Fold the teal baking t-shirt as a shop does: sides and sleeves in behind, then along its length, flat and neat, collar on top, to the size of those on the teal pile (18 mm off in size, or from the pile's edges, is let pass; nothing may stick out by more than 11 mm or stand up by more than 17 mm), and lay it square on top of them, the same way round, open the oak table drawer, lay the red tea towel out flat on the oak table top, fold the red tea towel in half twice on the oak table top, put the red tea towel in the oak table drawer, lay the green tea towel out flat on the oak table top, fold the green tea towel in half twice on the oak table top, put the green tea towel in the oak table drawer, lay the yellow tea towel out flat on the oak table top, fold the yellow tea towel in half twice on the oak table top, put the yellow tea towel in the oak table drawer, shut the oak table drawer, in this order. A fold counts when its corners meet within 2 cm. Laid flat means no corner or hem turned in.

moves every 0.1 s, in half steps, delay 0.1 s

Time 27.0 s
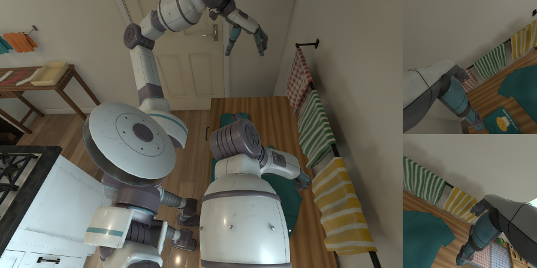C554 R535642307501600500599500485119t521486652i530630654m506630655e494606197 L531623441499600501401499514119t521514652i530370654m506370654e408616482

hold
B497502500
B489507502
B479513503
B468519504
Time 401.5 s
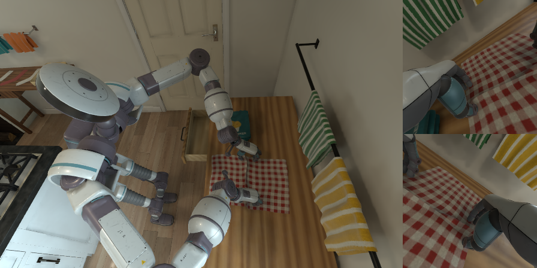C554 R529768328502600500600498491049t521523653i530593655m506593654e450666238 L537769391502600500400502509055t521479653i530405655m505404654e476663492

R499496502t501496500i500504500m500504500 Lt500504500i500496500m500496500
Rt501494500i500506500m500506500
hold
hold
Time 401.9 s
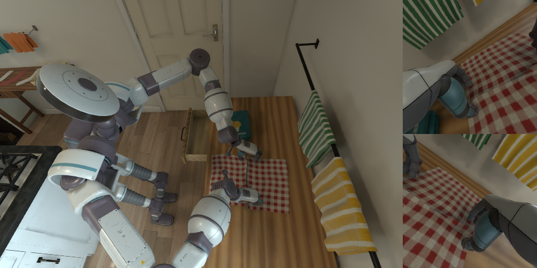C554 R529768328502600500600498491057t521519653i530597655m505597655e450666238 L537769391502600500400502509062t521483653i530401655m505401654e476663492

hold
hold
R502502501t500501500i500499500m500499500 L500506500
R503506502t500502500i500498500m500498500 L501510498
R503510502e506500506 L501510498
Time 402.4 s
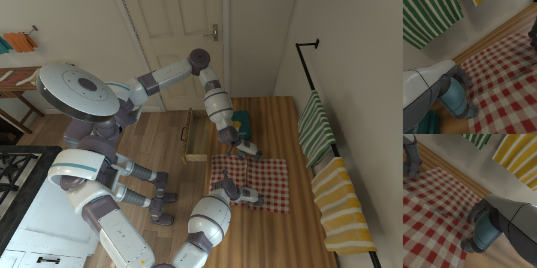C554 R529768328502600500600498491064t522516653i530600655m505600655e450666238 L537769391502600500400502509064t521484653i530400655m505400654e476663492

R503510502t500502500 L501510498
R503506502t500503500i500498500 L499510497
R503506502t500507499i500495499m500498499 L499510497
R502504501t500501500i500498500m500499500
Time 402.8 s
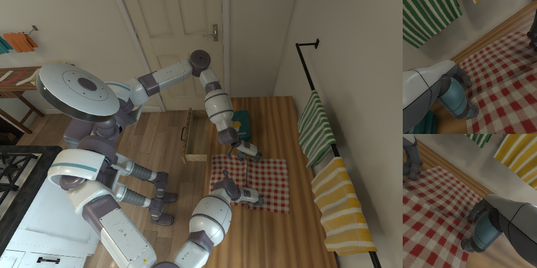C554 R530770329502600500600498491058t522519653i530597655m505599655e451666239 L537772390502600500400502509064t521484653i530400655m505400654e476665491

Rt500498500i500501500m500499500
L500500500
hold
hold
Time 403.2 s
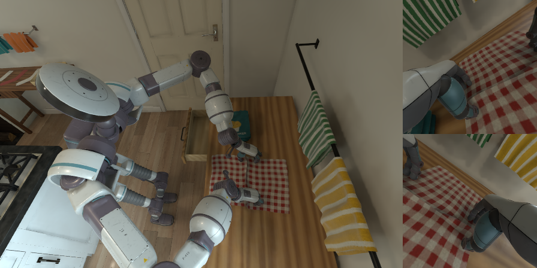C554 R530770329502600500600498491058t522519653i530597655m506598654e451667240 L537772390502600500400502509064t521484653i530400655m505400654e476665491

R500502500 L500502500
R500506500 L500506500
R502508501 L500508500
R502506501 L500508500
R500508500 L501506498
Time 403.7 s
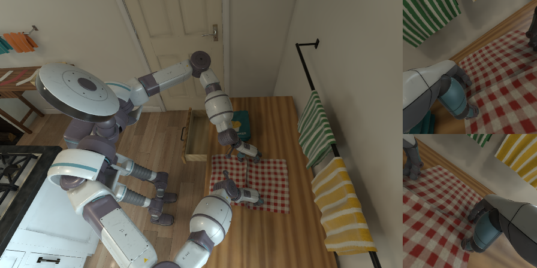C554 R530771329502600500600498491059t521518653i530597655m506597654e451667240 L537773390502600500400502509064t521484653i530400655m505400654e476666491

Rt500502500i500498500m500498500 L501506498t501498500i500502500m500502500
Rt500504500i500497500m500499500 L500508500t501496500m500501500
R500506500t501511499i500493499m500496499 Lt501492500i500504500m500502500
Rt502519498i499489499m500494499 Lt501498501i500501500
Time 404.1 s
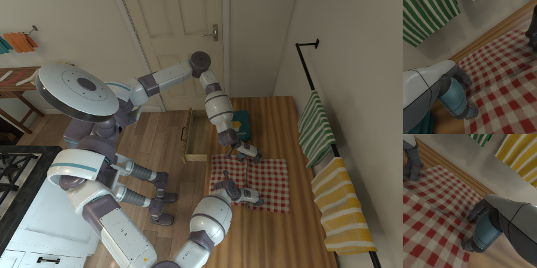C554 R530771329501600500600499491057t521519653i530596655m506596654e452667240 L537774390502600500400502509062t520484653i530402655m505401654e476666491

R501508498t502519497i499489498m500494499 Li500501500m500502500
Rt500495501i500503501m500500501 Lt501498500i500501500m500501500
Rt499489502i500505501m500500501 Lt501493499i500505499m500502499
Rt499485503 L502506501t502487498i500509499m500504499
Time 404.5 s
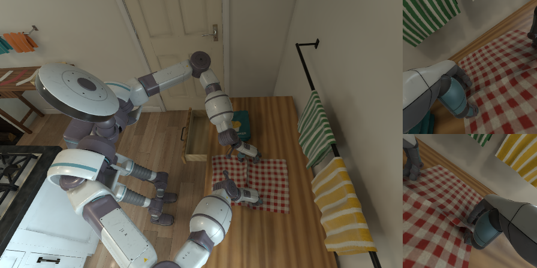C554 R530771329502600500600498491033t522535651i529586653m506591654e451667240 L537773390501600500400501509059t520482653i530403655m505402654e477666491

R500508500t499489502i500501500 Lt502480497i499512498m500506499
Rt499491501 Lt502482498i499510499m500506500
Rt500497500i500499500m500498500 L500504500t500491499m500505500
Rt500504500m500499500 L500504500t499512503i500493502m500500501
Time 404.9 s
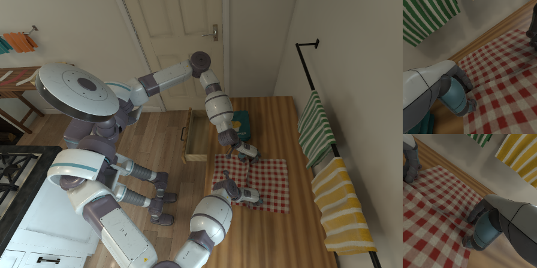C554 R530771329501600500600499491047t521524653i529591654m506591654e452667240 L537774390502600500400502509030t523463651i529417653m506409654e476667491

Rt501510499i500495500m500498500 L500506500t498517503
R499508497t500501500i500499500m500499500 Lt499519503
Rt501507499i500495500m500497500 Lt499516501
Rt501511498i500493499m500495499 Lt500513501
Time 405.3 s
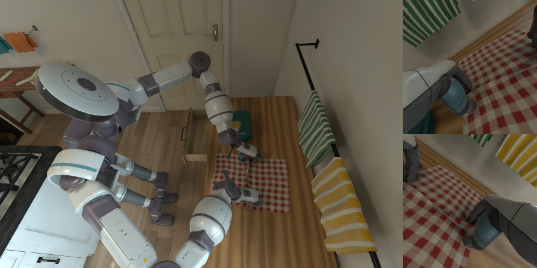C554 R530771329501600500600499491041t521528653i529588654m506590654e452667240 L537773390502600500400502509044t521473653i529409655m505408654e476667491

Lt500504501i501502500m500502500
Rt501509498i500495498m500495499 Lt501496500i500503499m500501500
Rt500503500i500498500 L497508501t501489499i500506499m500502500
R500506500t500498501i500501501 Lt502483497i500509498m500504499
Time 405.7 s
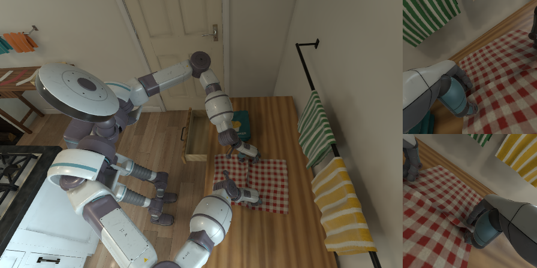C554 R530771329502600500600498491025t522538651i529581653m506585653e452667240 L537773390502600500400502509046t521477653i530411655m506410654e476667491

Rt499496501m500500501 Lt502482497i500509499
R501508498m500499501 Lt500504501i500496501m500500501
Rt500496501 Lt499509502i500494502m500500501
Rt500496501i500502500m500500501
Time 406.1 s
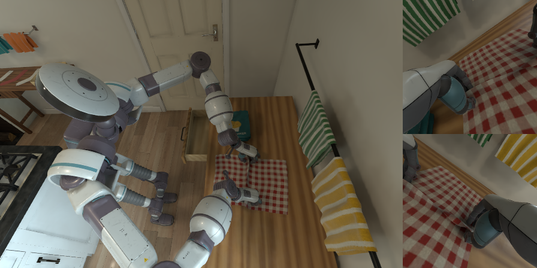C554 R530771329502600500600498491024t522537651i529581654m506583654e451668240 L537774390502600500400502509029t522464652i530416654m506412654e476667491

Rm500501500 L500508500t500505501i500501500m500502500
Rt499495502i500502501 Lt500501500i500503499
Rt499495502 Lt501494499i500507498m500503499
R498510499t499494502m500501500 L499508502t501489498i500509498m500504499
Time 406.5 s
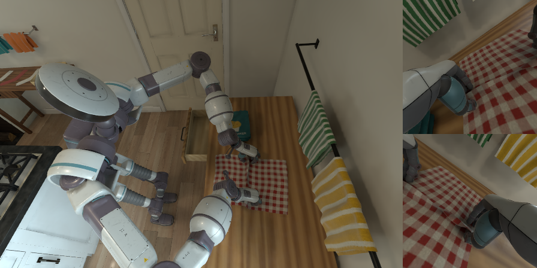C554 R530771329502600500600498491025t522537652i529582654m506583654e451668240 L537774390502600500400502509033t521467652i530414655m506414655e476667491

R498510499t499496501i501499500m500499500 Lt501486497i500509498m500504498
Rt500501500i500496499 Lt501487497i500507499m500504499
Rt500506499i500494498m500497499 L500506500t501491498i500505499m500504499
R498508499t501508498i500493498m500497499 Lt500497500
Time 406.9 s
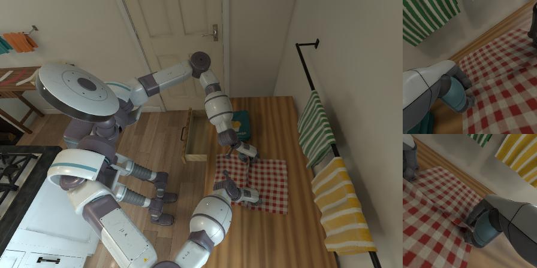C554 R530771329502600500600498491025t522537652i530581655m506583654e451668240 L536774390502600500400502509013t522455650i530425652m506418653e476667491

Rt501506499i500496499 L500506500t500502502i500500501m500502501
Rt500502500i500499500 Lt499505502i500498501m500500501
Rt500498501i500501501 L500508500t499506502m500500501
R501508498t500497501i500502501m500500501 Lt499506502i500497501m500500501
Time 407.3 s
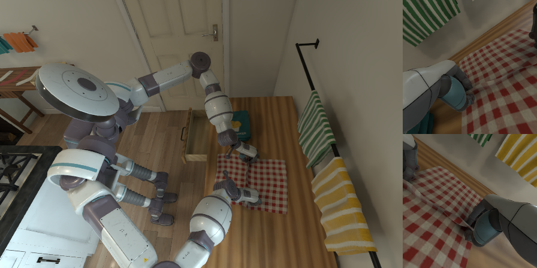C554 R530771329502600500600498491016t522542651i530576653m506580653e451668240 L536774390503600500400503509008t522452650i530426653m506421653e476667491

L500508500t499507502
Rt500496501 Lt499508502i500497501m500499501
hold
Rt499496501i500501500 Lt499508502i500497501
R498510499t499496502i500501501m500499501 Lm500500501
Rt500498501m500499500 L499508502t500505502m500499501
Rt500505499i500495499m500497499 Lt500500501i500501500m501500500
R498510499t501512497i500490497m500494498 Lt500495499i500504499m500502499
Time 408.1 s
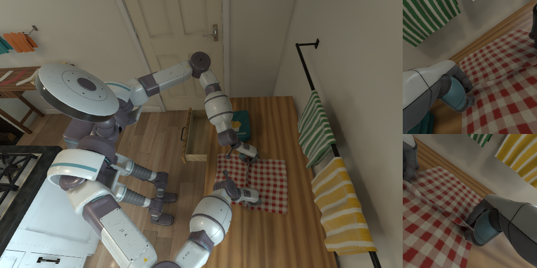C554 R530771329502600500600498491016t522542652i530578655m506580655e451668240 L536774390503600500400503509014t522456651i530423654m506421654e476667491

Rt501512497i500490497 Lt501493498i500506498m500503499
Rt501511497i500493498m500496499 L500508500t501489497i500508498m500505499
Rt500506498i500495499m500497500 Lt501490497
R501506498t500504499i500497499 Lt501492498i500505499
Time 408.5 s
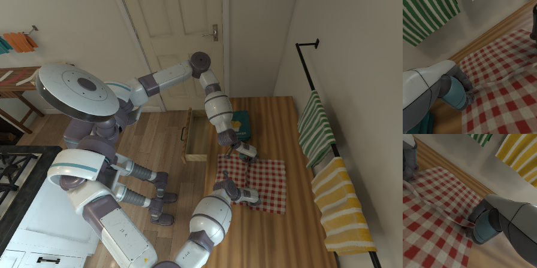C554 R530772329502600500600498491002t523550650i530570652m506575653e451668240 L536774390502600500400502509002t522449650i530429652m506425653e476667491

Rt500505499i500496499 Lm500503500
R500508500t501509497i500493498m500496499 Lt501492497i500506498
Rt501510497 L500508500t501491497m500503499
Li500507498m500503499
Ri499492498m501496499
Rt501510497
R499510497t501511496 Lm500502500
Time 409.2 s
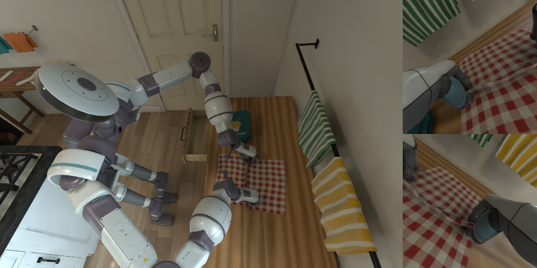C554 R530771329502600500600498491001t522550651i530570653m506572653e451668240 L536774390503600500400503509000t523449650i530429653m506428652e476668491

R499510497t501512496i500491497m500496499
hold
Lt500490497
Rm500496498 Li500508498
Lm500502499
hold
Lt501489496i499509497m500503499
hold
R498508499
R499504497 L502504501
R501498498 L501498503
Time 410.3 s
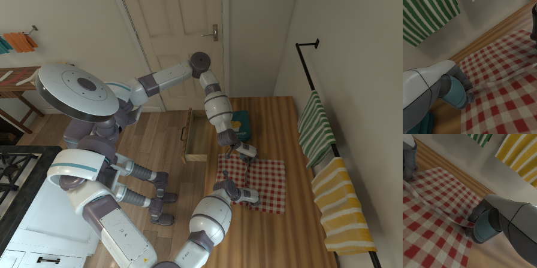C554 R530771329502600500600498491000t522550651i530569654m506572653e451668240 L536774390503600500400503509000t522449651i529429653m506429653e476667491

R500486500 L501486503
R500474500m500496499 L500474500
R500468500498500499500t501512496 L498468499
R500468500 L498468499
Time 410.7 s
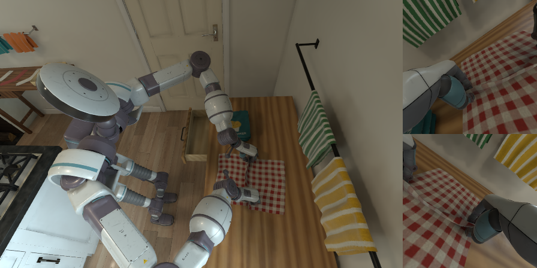C554 R530768329502600500600498491000t522550651i530570654m506571653e451667239 L536771390502600500400502509000t522449651i529429653m506430653e476666492

R502470501t501513496e498478499 L500470500501500503500e500476504
R503474499i499490497e500478500 L500474500e499476502
R501482498m500496498 L500480500e499484502
R500486500t501513495i500489496 L500486500e499490502
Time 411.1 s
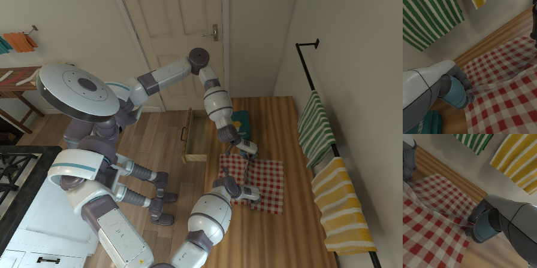C554 R530761329503600500600497491000t522550652i529570654m506570653e450662238 L536764390501600500400501509000t522449651i529429653m506430653e475661493

Rt501514495i500488496 L498494499
R500496500
Rm501496499 L500500500
hold
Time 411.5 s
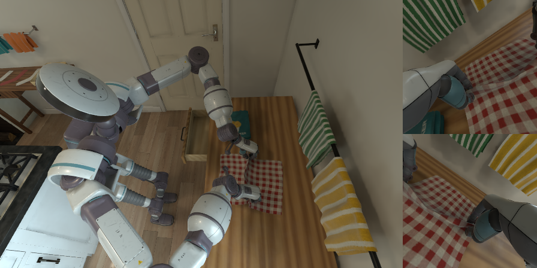C554 R530760329502600500600498491000t522550652i530570654m506570653e450662238 L536763390501600500400501509000t522449651i529429653m506430653e475661493

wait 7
R503490499 L500490500
R503478499 L500478500
R503462499 L502462501499500497500
R504454500e495472497 L502454501e494474510
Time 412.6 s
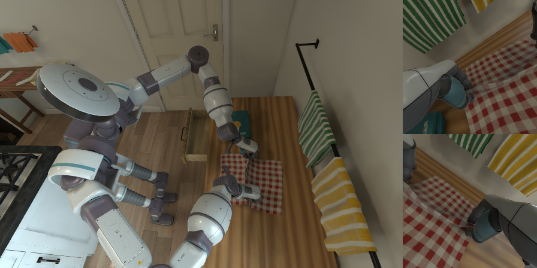C554 R531758329502600499600498491000t522550652i530569654m506569654e450661238 L536760390501600500400501509000t522449651i529429653m506430653e475659494

R506450499e497468498 L503450499e493468507
R504452500e495472497 L503450499e493470507
R507450500e493474496 L503450499500500500500e492472509
R507450500498500499500e495474497 L504450500499500497500e492472505
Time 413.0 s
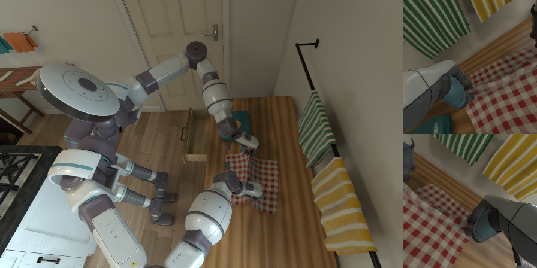C554 R531747329503600500600497491000t522550652i530569654m506569654e448655237 L537750390503600500400503509000t522449651i529429653m506430653e473654495

R504450500499500497500e492474495 L504450500
R504452500e494474498 L504450500501500498500
R506450499 L503450499501500498500
R506450499499500497500 L506450499
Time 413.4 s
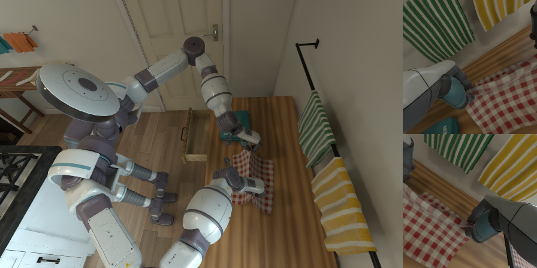C554 R533735329504600500600496491000t522550652i530569654m506569654e446648236 L538738390504600500400505509000t522449651i529429653m506430653e471647497

R507450500 L506450499499500497500
R507452500 L506450499
R507456500499500497500e494476501 L504456500e492476505
R506462499e494478501 L504462500501500498500e494474501
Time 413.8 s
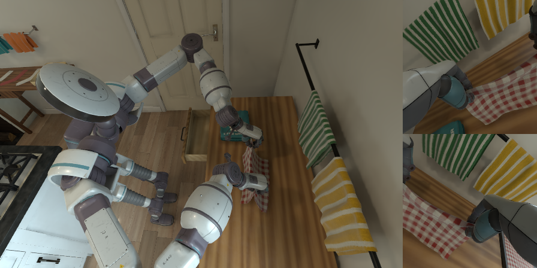C554 R534724329506600499599494491000t522550652i530569654m506569654e445644235 L539727390506600499401506509000t522449651i529429653m506430653e470642498

R503472499e496484500 L503470499
R501480498 L501482498
L503488499
hold
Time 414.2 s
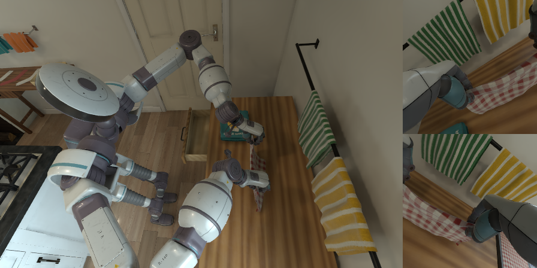C554 R535719329506600499599493491000t522550652i530569654m506570654e444641235 L540721390507600500401507509000t522449651i529429653m506430653e469639498

R502500501m500495498
hold
hold
Rt501515495 L500500500498500499500
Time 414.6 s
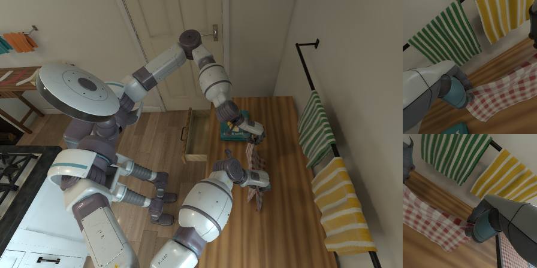C554 R535719329506600499599494491000t522550652i530570654m506569653e444641235 L540721390507600500401507509000t522449651i529429653m506430653e469639498

hold
hold
Ri500488495
hold
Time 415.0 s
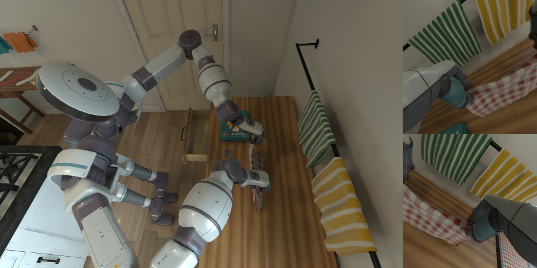C554 R535719329506600499599494491000t522550652i530570655m506569653e444641235 L540721390507600499401507509000t522449651i529429653m506430653e469640498

hold
hold
hold
hold
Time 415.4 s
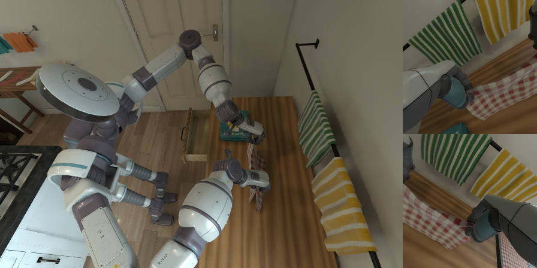C554 R535719329506600499599494491000t523550652i530570654m506569654e444641235 L540721390507600499401507509000t522449651i529429653m506430653e469640498

hold
hold
hold
hold
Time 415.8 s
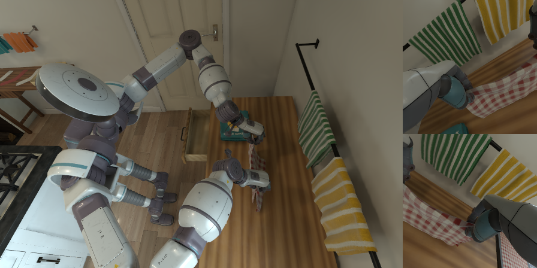C554 R535719329506600499599494491000t523550652i530570654m506569654e444641235 L540721390507600499401507509000t522449651i529429653m506430653e469640498

hold
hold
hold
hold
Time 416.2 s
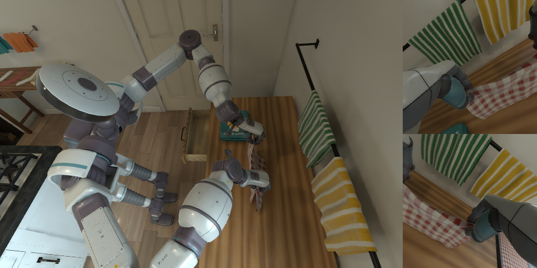C554 R535719329506600499599494491000t523550652i530570654m506569654e444641235 L540721390507600499401507509000t522449651i529429653m506430653e469640498

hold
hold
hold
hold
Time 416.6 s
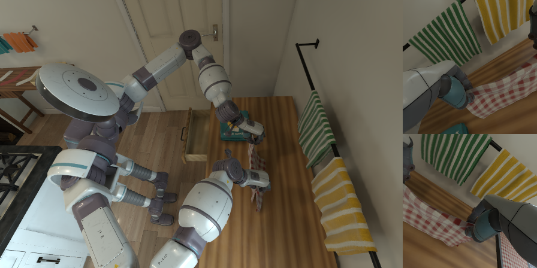C554 R535719329506600499599494491000t523550652i530570654m506569654e444641235 L540721390507600499401507509000t522449651i529429653m506430653e469640498

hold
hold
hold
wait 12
B498499500
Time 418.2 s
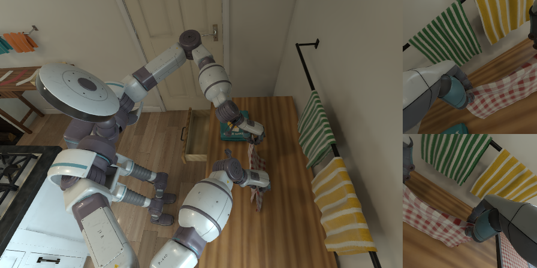C554 R535719329506600499599494491000t523550652i530570654m506569654e444641235 L540721390507600499401507509000t522449651i529429653m506430653e469640498

B488495500
B474490499
B461485499
B452481498
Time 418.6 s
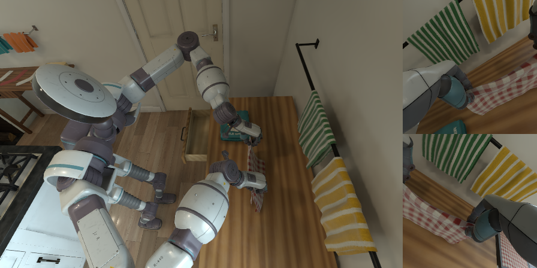C554 R529720327505600499599494491000t523550652i530570654m506569654e439641234 L534723388506600499401506509000t522449651i529429653m506430653e464640497

B449480498
B452481499
B460485499
B473490499
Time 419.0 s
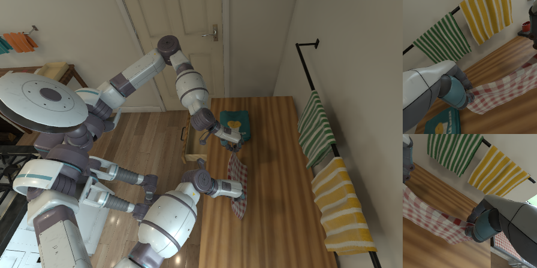C554 R502718318507600499599493491000t523550652i530570654m506569654e412641226 L508721379508600499401508509000t522449651i529429653m506430653e438640488

B489496500
hold
hold
hold
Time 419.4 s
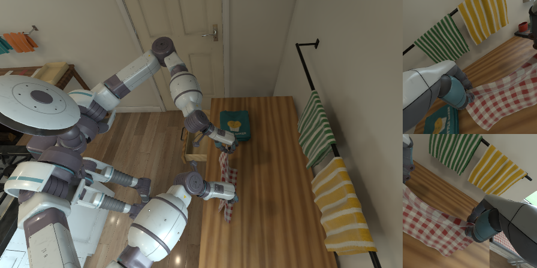C554 R500719318507600499599493491000t523550652i530570654m506569654e409641225 L506721379508600499401508509000t522449651i529429653m506430653e435640487

hold
hold
hold
hold
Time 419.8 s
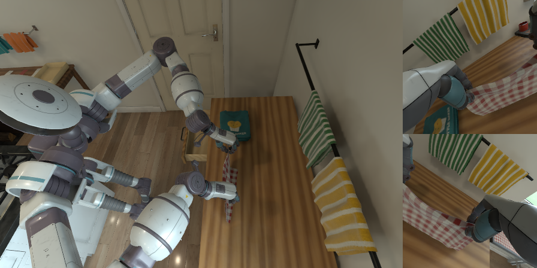C554 R500718317507600499599493491000t523550652i530570654m506569654e409641225 L506721379508600499401508509000t522449651i529429653m506430653e436640488

hold
hold
hold
R484496502 L484496502
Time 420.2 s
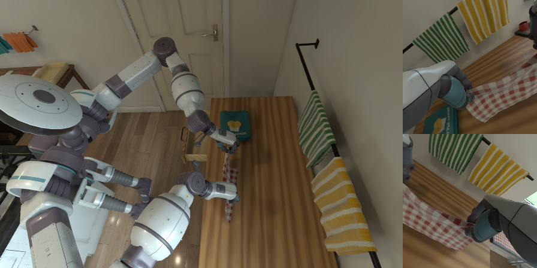C554 R501719318506600499599494491000t523550652i530570654m506569654e409641225 L506721379507600499401507509000t522449651i529429653m506430653e436640488

R471494505499500497500 L471494505499500497500
R457492508499500494500 L457492508500500496500
R446492510500500493500e479500484 L447492509500500496500e484496521
R441492510502500494500e479496484 L441494510499498494500e481496521
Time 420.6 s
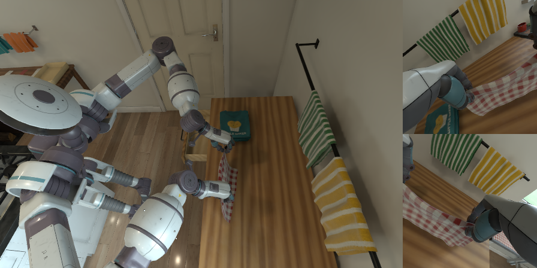C554 R494718319509600499599491491000t523550652i530570654m506569654e407642223 L499720380510600499401510510000t522449651i529429653m506430653e434640490

R440494509500500496500e479498484 L440496509500498496500e484498521
R438498508499498497500e483500486 L438498508500500496500e484500518
R438500508499498497500e483502486 L440500509e484500518
R432500509e484502487 L432502509e484504518
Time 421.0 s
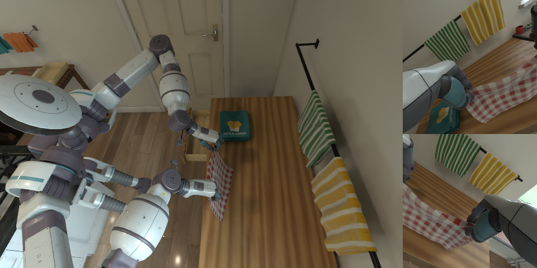C554 R481717321513599499599487491000t523550652i530570654m506569654e403641219 L486719382514599498401514509000t522449651i529429653m506430653e429640495

R426502507e486502489 L426504507502500501500e487504513
R427504506e488500490 L427504506e489500510
R435506505499500502500e490502494 L435508505e494500506
R453508503e495502497 L453510503
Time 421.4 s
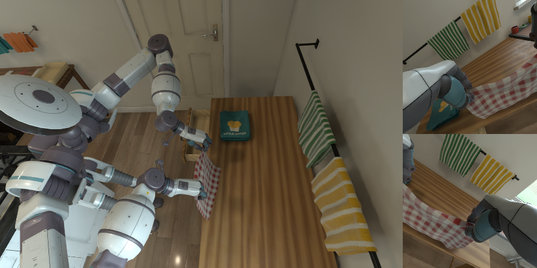C554 R464717323514599499599486491000t523550652i530570654m506569654e398642216 L469720384514599498401515509000t522449651i529429653m506430653e426641499

R473514502500500504500 L472516503501500503500
R488536500500500507500 L490534501502500508500
R500554500500500512500 L500554500501500513500
R507558500501500513500e516520508 L508560498501500513500e515522488
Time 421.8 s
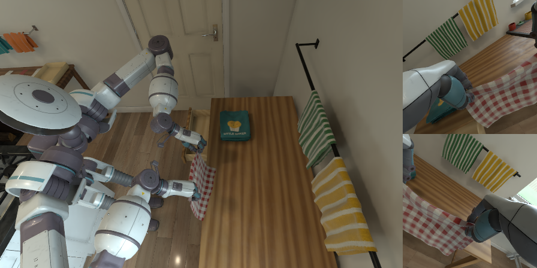C554 R460723323511599499599489491000t523550652i530570654m506569654e399644216 L465725384511599499401511509000t522449651i529429653m506430653e426642499

R512552500501500513500e515514507 L513552499501500513500e514516490
R521544497501500513500e515512510 L520542499501500513500e510514488
R533540497501500513500e517512511 L533538497500500512500e512512489
R547534497502500511500e520508513 L548536495500500512500e513506484
